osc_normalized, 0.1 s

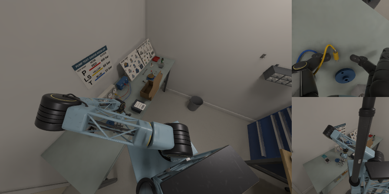R 479 257 21, -9 13 -99, -86 49 15, 55, tips 0 -40 164, 30 124 158, 0 39 167, -30 125 157. Base. Camera 9 176 986, 56 -23 -80, -38 -93 0

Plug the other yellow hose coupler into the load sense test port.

[-0.012, 0.004, 0.014, 0.000, 0.000, 0.000, 0.12, 0.000, 0.006, -0.003, 0.000, 0.000, 0.000, 0.000, 0.000, 0.000, 0.000, 0.000, 0.000, 0.000, 0.000, 0.000]
